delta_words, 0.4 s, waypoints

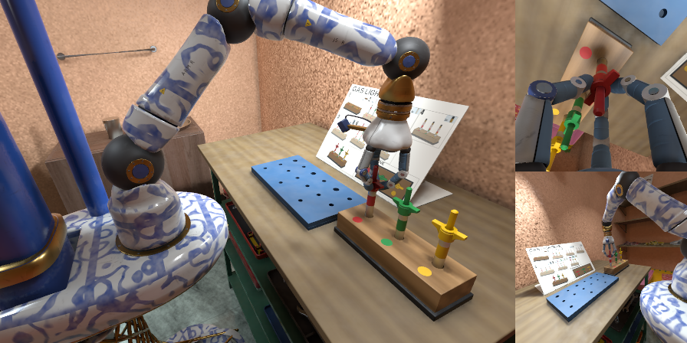R 240 309 518, -7 100 0, 91 7 41, 14, tips 0 -18 145, 11 11 144, -10 6 143. Base. Camera 456, -3 45 89, 100 6 0

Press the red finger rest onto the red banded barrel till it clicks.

R down 7 near 1 tipnear 1 ccw 5 open 20t500535476i464474463m536480464 B500500500
